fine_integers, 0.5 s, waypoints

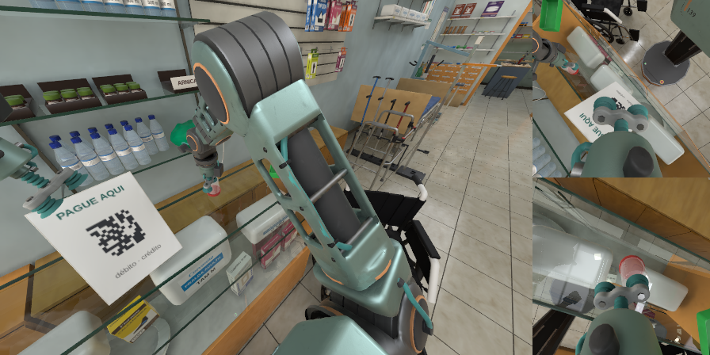R 597 -244 1096, 18 0 -98, 61 -78 11, 0. L 473 28 1309, -8 -37 -92, -56 78 -27, 40. Camera 115 -60 1499, 57 -54 -62, -69 -73 0
59696,-24362,109593,29017,10114,2629,0,47269,2808,130883,8320,-27859,5070,4000

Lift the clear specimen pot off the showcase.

52524,-18258,110092,27957,13250,3352,0,47134,2855,130938,8317,-27869,5083,4000
